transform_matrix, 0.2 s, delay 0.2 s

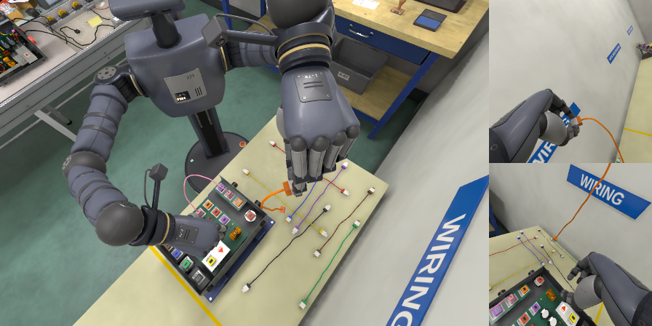R 627 -21 309, -22 17 -96, 60 80 0, 11, tips 15 28 124, 15 65 125, 6 44 74, -10 40 66, -21 38 59. L 674 139 580, 45 -14 -88, -87 17 -47, 4, tips 15 -32 124, 16 -58 126, 7 -45 63, -10 -43 56, -22 -42 51. Base. Camera 762 62 862, -44 6 -90, 30 95 -8
right matrix: -0.767 0.603 -0.220 0.627 0.579 0.798 0.168 -0.021 0.276 0.001 -0.961 0.309; gripper: 0.011; thumb: 0.015 0.028 0.124; index: 0.015 0.065 0.125; middle: 0.006 0.044 0.074; ring: -0.010 0.040 0.066; little: -0.021 0.038 0.059
left matrix: -0.215 -0.868 0.448 0.674 -0.975 0.169 -0.141 0.139 0.046 -0.468 -0.883 0.580; gripper: 0.004; thumb: 0.015 -0.032 0.124; index: 0.016 -0.058 0.126; middle: 0.007 -0.045 0.063; ring: -0.010 -0.043 0.056; little: -0.022 -0.042 0.051
base: 0.000 0.000 0.000

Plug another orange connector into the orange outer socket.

right matrix: -0.767 0.603 -0.219 0.627 0.580 0.798 0.167 -0.021 0.276 0.001 -0.961 0.309; gripper: 0.012; index: 0.015 0.066 0.125; middle: 0.006 0.044 0.073; little: -0.021 0.039 0.059
left matrix: -0.278 -0.841 0.464 0.597 -0.960 0.233 -0.153 0.121 0.020 -0.489 -0.872 0.605; gripper: 0.000; thumb: 0.017 -0.043 0.121; index: 0.018 -0.047 0.122; middle: 0.007 -0.045 0.062; ring: -0.010 -0.044 0.055
